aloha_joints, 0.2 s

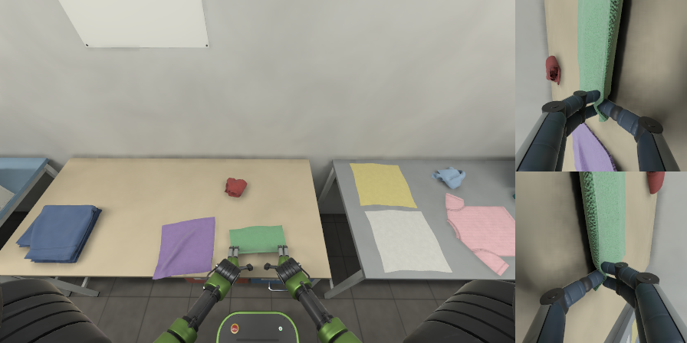R joints -28 -16 83 -8 -57 31, 422 -112 809, 79 -1 -61, 61 1 79, 0, tips 0 -6 141, 12 8 145, -12 8 144. L joints -30 -16 83 -6 -57 33, 417 103 809, 79 -1 -61, -61 -1 -79, 0, tips 0 6 140, 12 -9 145, -12 -9 145. Torso joints 797. Base. Head 0 52. Camera 107 0 1797, 62 0 -78, 0 -100 0
[-0.515, -0.280, 1.457, -0.112, -0.988, 0.573, 0.00, 0.000, 0.006, 0.140, 0.012, -0.009, 0.145, -0.012, -0.009, 0.145, -0.491, -0.275, 1.450, -0.132, -0.996, 0.548, 0.00, 0.000, -0.006, 0.141, 0.012, 0.008, 0.145, -0.012, 0.008, 0.144, 0.797, 0.000, 0.000, 0.000, 0.001, 0.900]

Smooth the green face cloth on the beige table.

[-0.511, -0.277, 1.462, -0.095, -1.007, 0.567, 0.07, 0.000, 0.019, 0.144, 0.012, -0.018, 0.146, -0.012, -0.018, 0.146, -0.491, -0.272, 1.460, -0.128, -1.025, 0.542, 0.06, 0.000, -0.019, 0.144, 0.012, 0.018, 0.146, -0.012, 0.018, 0.145, 0.797, 0.000, 0.000, 0.000, 0.004, 0.901]
